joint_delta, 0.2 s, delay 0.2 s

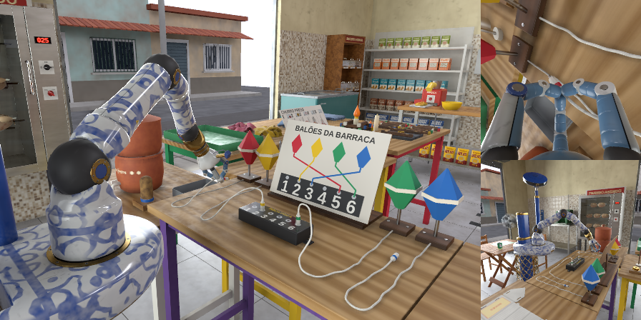R joints -21 53 15 83 -70 32 -88, 671 257 849, 57 -7 -82, -81 11 -58, 3, tips 0 -8 131, 9 4 132, -10 4 132. Torso joints 522. Base. Camera -176 -659 1278, 69 67 -27, 70 -72 1

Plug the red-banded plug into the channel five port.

R507474514512519515479497t500499501i497499498m503499498
